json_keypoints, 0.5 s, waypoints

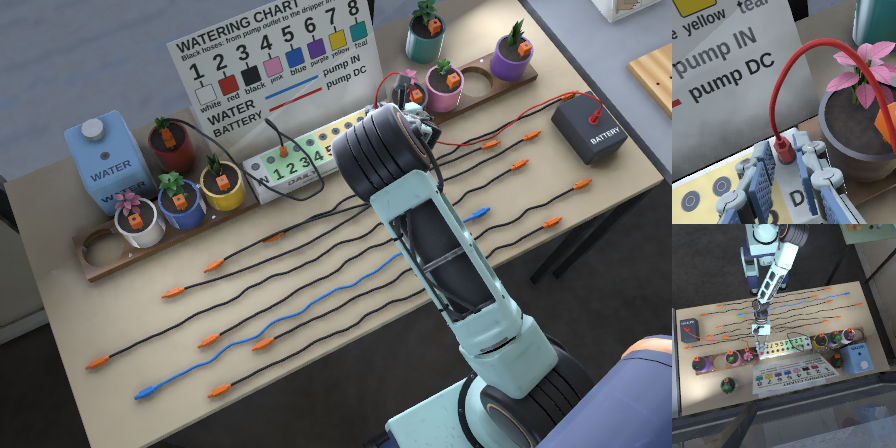R 674 -143 93, 69 -15 -71, -20 -98 1, 21. Base. Camera 47 268 1200, 36 -18 -92, -45 -89 -1
{"arm": {"points": [590.8, -125.3, 178.2, 677.7, -123.6, 93.0, 669.4, -163.4, 93.4]}, "base": [0.0, 0.0, 0.000]}

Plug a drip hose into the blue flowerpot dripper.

{"arm": {"points": [514.1, -91.2, 249.4, 597.5, -90.4, 160.4, 586.4, -132.7, 160.3]}, "base": [-0.1, 0.1, 0.000]}
